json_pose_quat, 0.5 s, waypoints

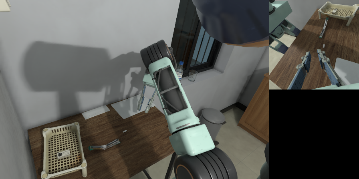R 457 -156 115, -39 59 -70, 82 56 2, 26. Camera -59 298 678, 67 -50 -56, -55 -83 8
{"arm": {"position": [0.457, -0.156, 0.115], "rotation": [0.335, -0.426, -0.819, -0.189], "gripper": 0.026}}

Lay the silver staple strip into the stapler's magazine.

{"arm": {"position": [0.476, -0.136, 0.074], "rotation": [0.350, -0.558, -0.700, -0.277]}}
